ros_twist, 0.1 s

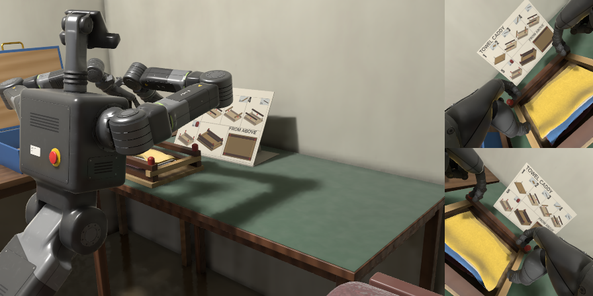R 430 99 942, 0 -1 -100, 99 10 0, 60, tips 15 10 125, 23 84 125, 7 84 125, -10 40 66, -21 39 60. L 444 288 945, 0 0 -100, -97 25 -1, 60, tips 15 -9 124, 24 -84 126, 7 -84 125, -10 -40 66, -22 -39 60. Base. Camera -666 -1139 1349, 73 62 -29, 64 -76 -3

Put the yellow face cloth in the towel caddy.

right_twist: {linear: {x: -0.003, y: -0.075, z: 0.035}, angular: {x: -0.01, y: 0.00, z: -0.04}}
right_gripper: {position: 0.064}
right_thumb: {thumb_x: 0.000, thumb_y: -0.012, thumb_z: 0.000}
right_index: {index_x: 0.000, index_y: 0.012, index_z: 0.000}
right_middle: {middle_x: 0.000, middle_y: 0.012, middle_z: 0.000}
right_ring: {ring_x: 0.000, ring_y: 0.000, ring_z: 0.000}
right_little: {little_x: 0.000, little_y: 0.000, little_z: 0.000}
left_twist: {linear: {x: -0.005, y: 0.048, z: 0.036}, angular: {x: 0.00, y: 0.00, z: 0.06}}
left_gripper: {position: 0.065}
left_thumb: {thumb_x: 0.000, thumb_y: 0.011, thumb_z: 0.000}
left_index: {index_x: 0.000, index_y: -0.012, index_z: 0.000}
left_middle: {middle_x: 0.000, middle_y: -0.012, middle_z: 0.000}
left_ring: {ring_x: 0.000, ring_y: 0.000, ring_z: 0.000}
left_little: {little_x: 0.000, little_y: 0.000, little_z: 0.000}
cmd_vel: {linear: {x: 0.000, y: 0.000}, angular: {z: 0.00}}
